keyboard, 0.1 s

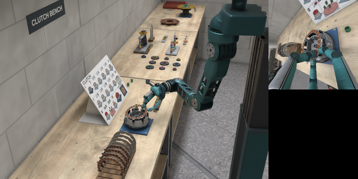R 42 942 1551, -70 59 -40, 51 81 29, 13, tips 0 -1 147, 19 11 153, -19 11 154. Base. Camera 1905, -1 47 88, 100 2 0

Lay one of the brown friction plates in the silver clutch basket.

> f3 z3
